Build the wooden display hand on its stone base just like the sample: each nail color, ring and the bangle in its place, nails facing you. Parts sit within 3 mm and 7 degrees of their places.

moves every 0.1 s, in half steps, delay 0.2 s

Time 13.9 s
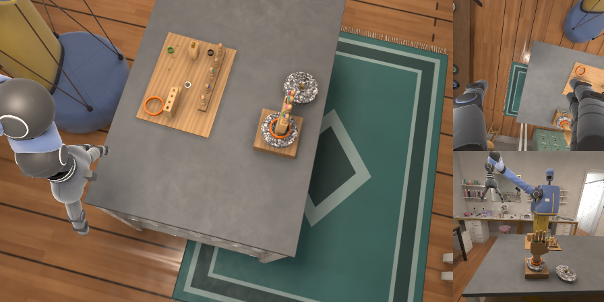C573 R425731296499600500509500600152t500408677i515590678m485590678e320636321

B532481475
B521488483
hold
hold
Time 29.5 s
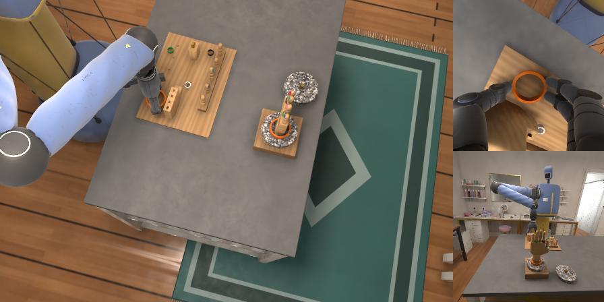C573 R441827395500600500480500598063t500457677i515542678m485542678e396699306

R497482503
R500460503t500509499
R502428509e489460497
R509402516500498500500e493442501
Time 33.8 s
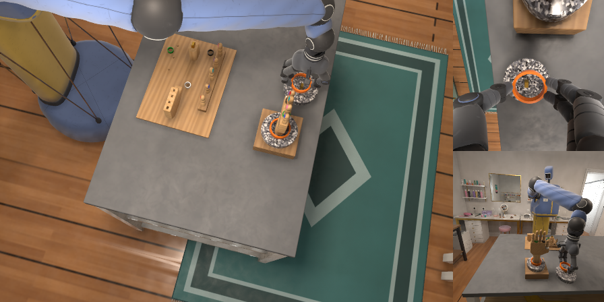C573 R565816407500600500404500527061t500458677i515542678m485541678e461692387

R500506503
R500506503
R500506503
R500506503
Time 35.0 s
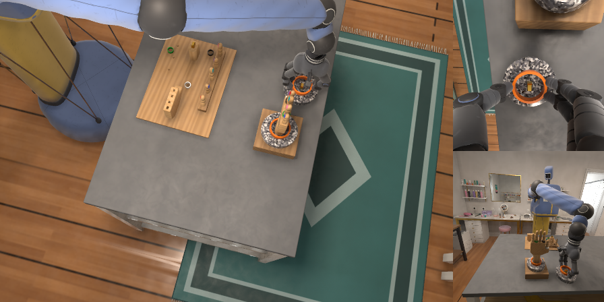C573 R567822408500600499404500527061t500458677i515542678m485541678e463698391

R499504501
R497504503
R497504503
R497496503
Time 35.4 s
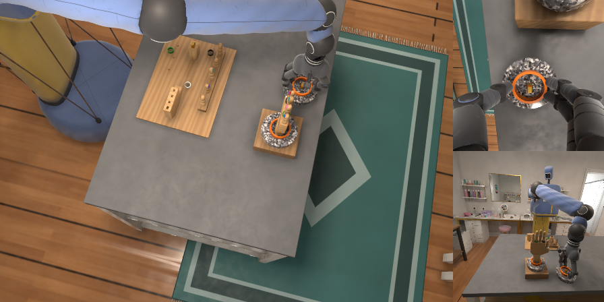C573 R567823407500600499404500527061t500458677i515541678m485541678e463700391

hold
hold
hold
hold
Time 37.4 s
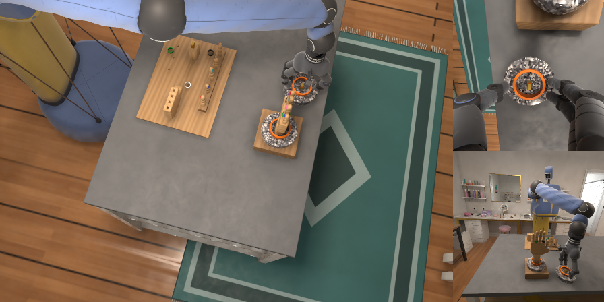C573 R567820408500600499404500527074t500451677i515547678m485547678e462698390

hold
hold
hold
Rt500496501i500504501m500504501
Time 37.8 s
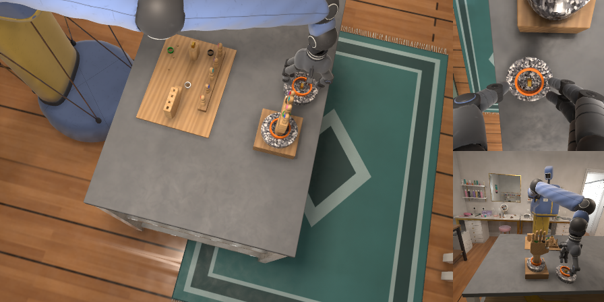C573 R567816407500600499404500527074t500451677i515547678m485547678e462696390

Rt500488503i500516503m500516503
Rt500471503i500528502m500528502
Rt500466500i500529500m500530500
Rt500472497i500526497m500526497
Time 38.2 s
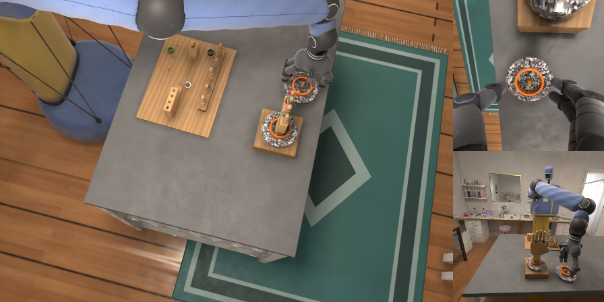C573 R567816407500600499404500527093t500442679i515558681m485558681e462696390

Ri500516497m500516497
Rt500494498
Ri500503499m500503499
Rt500501500i500499500m500499500
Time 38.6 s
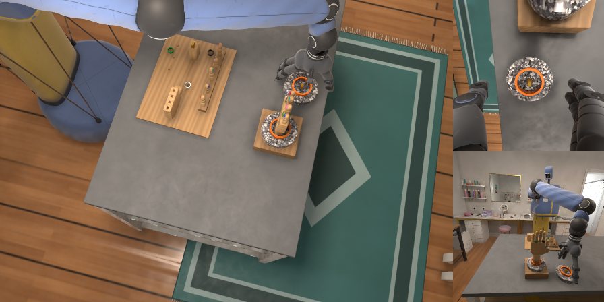C573 R567816407500600499404500527152t500409677i515589679m485588678e462696390

R494486503t500510500i500490500m500490500
R493470504t500512500i500488500m500488500
R481448515t500510499i500489499m500489499
R463428528501500501500t500508499i500490499m500489499
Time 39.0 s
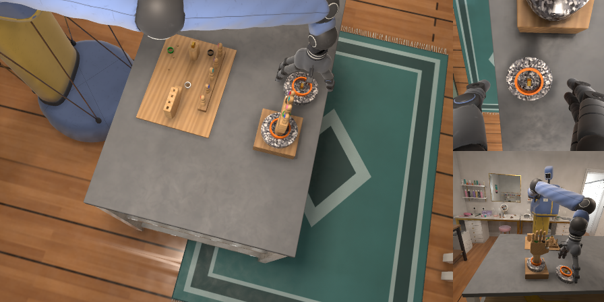C573 R567814407500600499404500527145t500415678i515582679m485582679e462695389

R437424541t500506500i500489500m500488500
R419430550t500506500i500488500m500487500
R404444555t500507500i500488500m500487500
R397456557t500508500i500488500m500488500e470464449
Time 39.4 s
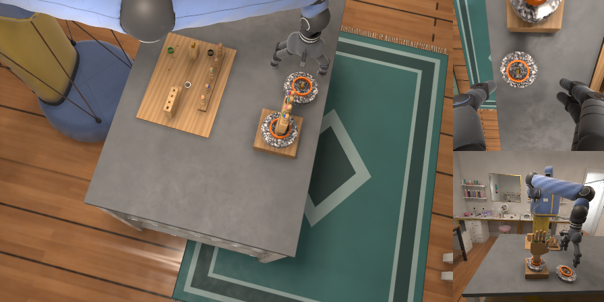C573 R559802413500600499404501527122t500425677i515570678m485569678e457684380

R393468555501500504500t500508500i500488500m500487500e471466456
R390474552t500509500i500488500m500488498e472452469
R386484548503500506500t500509500i500488495m500488493e470458468
R381488545t500510500i500488489m500487486
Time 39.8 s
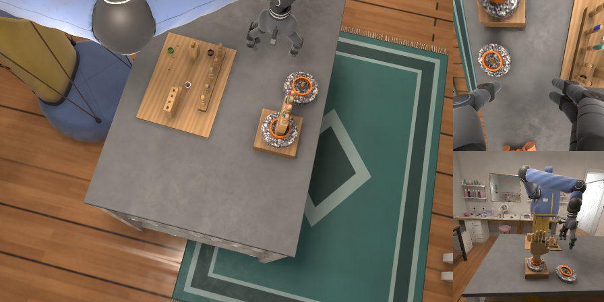C573 R535791426501600499404501527095t500435677i515553678m485551678e449673367

R380496537t500510499i500487483m500488485
R380504535t500510499i500493490m500496492
R378512530t500511492i500496494m500497496e479506465
R380520526501500504500t500512487i500498498e480510467
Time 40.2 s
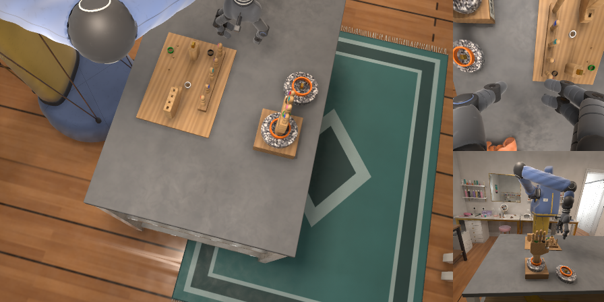C573 R512789433500600499404500527068t500446677i515537667m485536664e442666358

R384530522t500512484e484520468
R392540515501500504500t500507495i500499499m500499499e489530470
R416548509t500496504e495536477
R442552505501500504500t500499501e499538482
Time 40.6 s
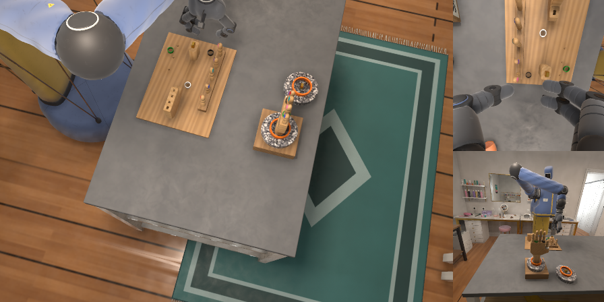C573 R484794439500600500404500527047t500464661i515533661m485533660e437668350

R464544503e502530490
R484530504t500504497i500498499m500498499e503524494
R494514503t500502496i500501500m500501500
Ri500501500
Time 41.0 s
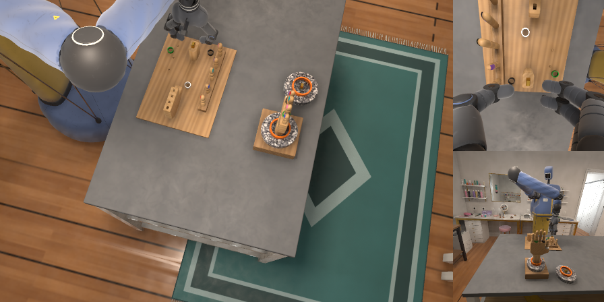C573 R473804439498600500404498527047t500463663i515533660m485532660e437674347

hold
Rt500501499
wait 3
R500498503
hold
R498498504
hold
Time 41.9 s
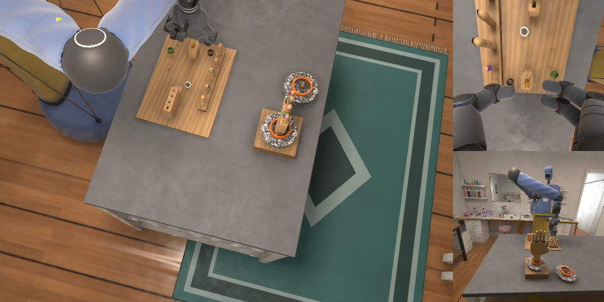C573 R472806439498600501404497527045t500466659i515533660m485533660e438676347

hold
R500514500
R501534501
R501552501
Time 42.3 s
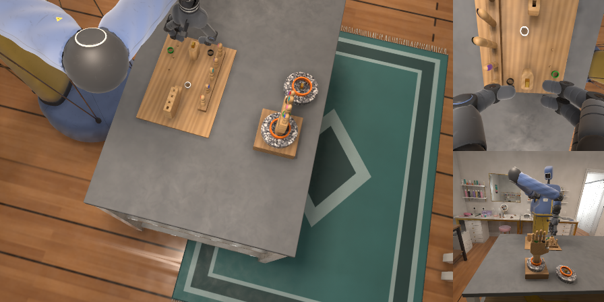C573 R472806439498600501404498527045t500466659i515533660m485533660e438676347

R500560500t500506500i500496500m500496500
R499552501i500495500m500495500
R498536504t500505500e506524500
R497524503t500503500i500495500m500495500
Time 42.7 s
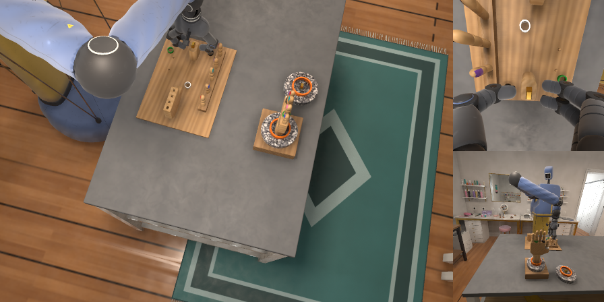C573 R473819439497600500404497527040t500469659i515531660m485531660e440684348

R497516503t500502500i500495500m500495500
R499508501t500502500i500495500
Rt500503500i500495501m500495501
Rt500503500i500495501
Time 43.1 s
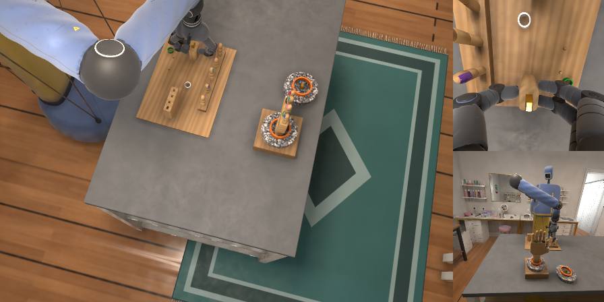C573 R473824439497600501404497527031t500473659i515526660m485526660e441688349

R498498504t500499500i500499500m500499500
Rt500503498i500497498m500497498
Rt500508495i500494496m500494496
Rt500512494i500491495m500491495
Rt500510495m500492496
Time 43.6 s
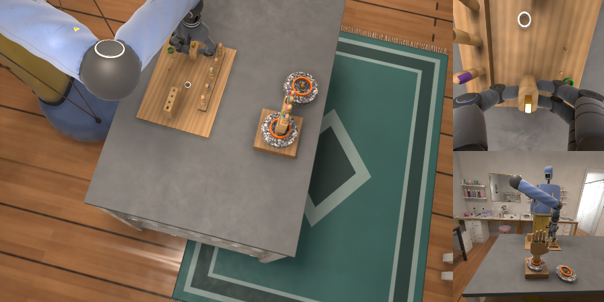C573 R473824439498600501404497527026t500474659i515522660m485522660e441688348

R499494501t500511496i500490497m500491497
R499480501
R500462503
R503432503t500511495i500490496
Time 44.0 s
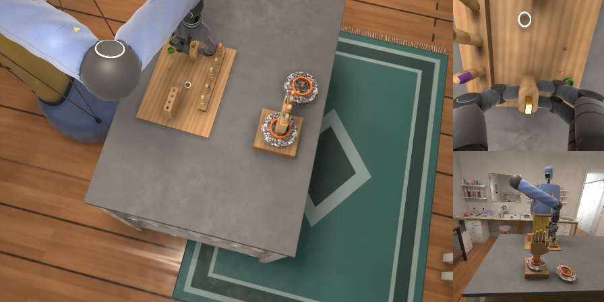C573 R473824439497600501404497527024t500476658i515521660m485522659e441688348

R513406502500498500500e485440498
R542402502e488436505
R572410499e497448514
R598432491e506468521
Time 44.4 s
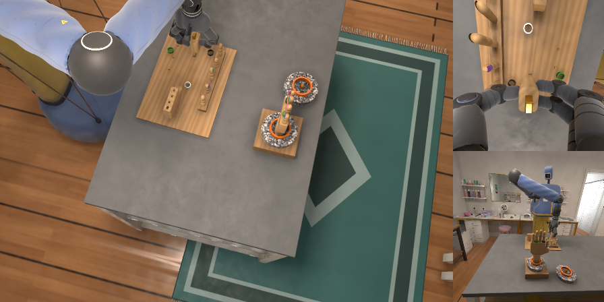C573 R476808439498600501403498526024t500476658i515521660m485522660e439679347

R614456488e517480533
R620476482e524494538
R620488477499498499500e527502541
R616500469e529514541
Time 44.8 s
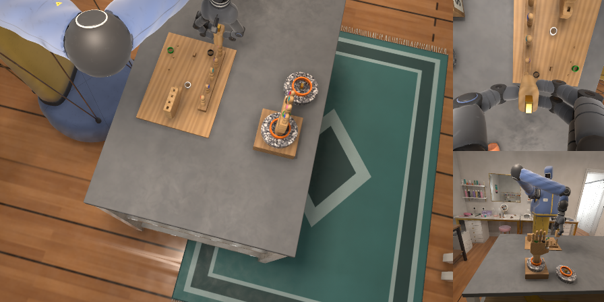C573 R498796437497600501403497526024t500476658i515521660m485522660e440670353

R616506464e532516547
R613514461
R611522458499498496500
R611528452
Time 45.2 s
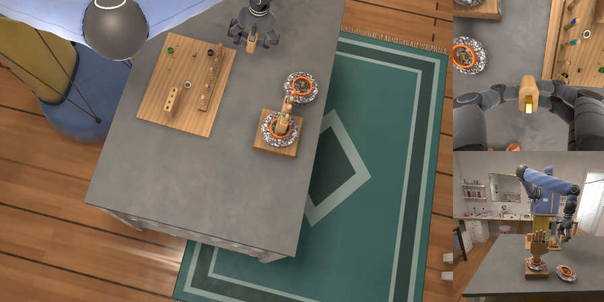C573 R525796430496600501403496525024t500476658i515521660m485522660e446671362

R607530448
R598536448497498497500
R590538447e537552572
R571538453
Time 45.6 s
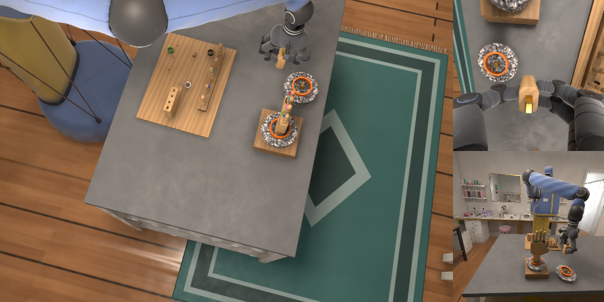C573 R549803419496600502403496524024t500476658i515521660m485522660e454679374

R551532464
R531526477
R513520488
R503510497
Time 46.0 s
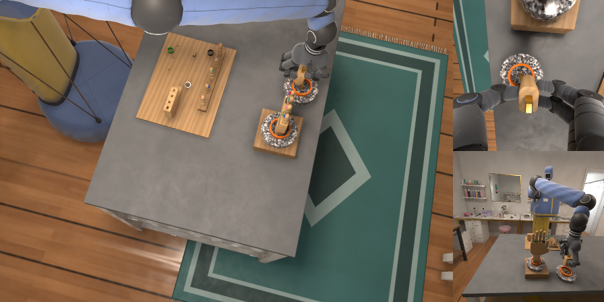C573 R564811409496600501403496523024t500476658i515521660m485522660e461689388

hold
hold
R496498501499500499500
hold
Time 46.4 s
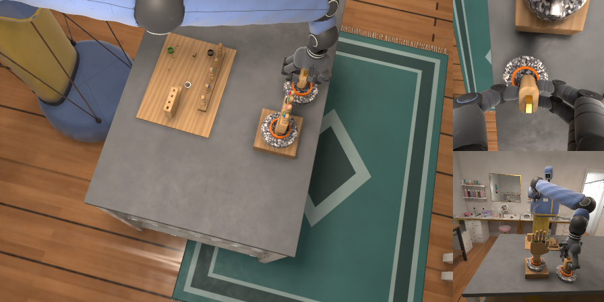C573 R565814408497600501403497523024t500476658i515521660m485522660e462692390

R499496501
hold
hold
R499500501i500490495m500490496
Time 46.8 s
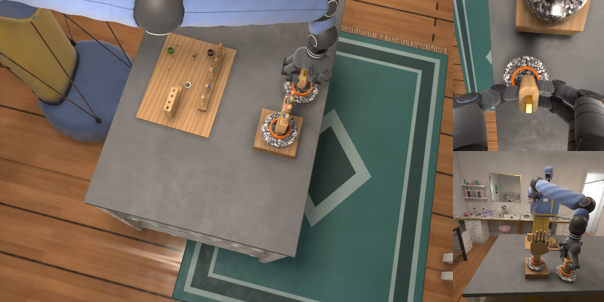C573 R565814408498600500403498523024t500476658i515521660m485522660e462692390

R503504500
R503506500
R501506501
R499504501
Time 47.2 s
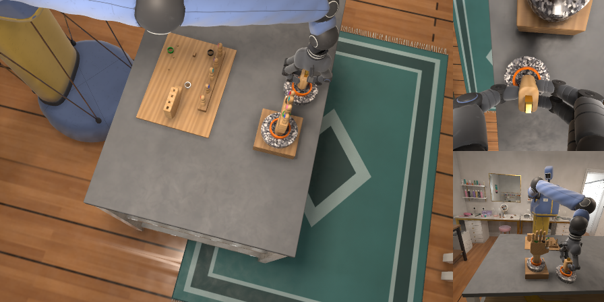C573 R566815408498600500403498523023t500476658i515521660m485522660e462693391

R499502501
R499502501
R497504503
R497504503
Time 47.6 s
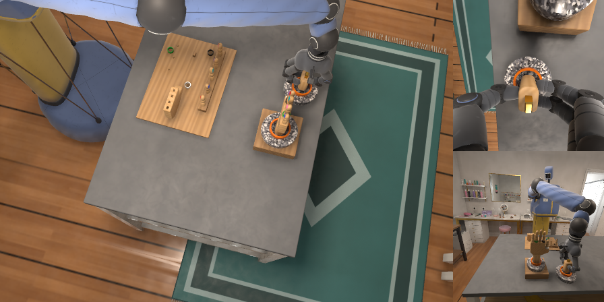C573 R566816408498600500403497523023t500476658i515521660m485522660e463694392

R497504503
R497506503
R497508503
R496508501
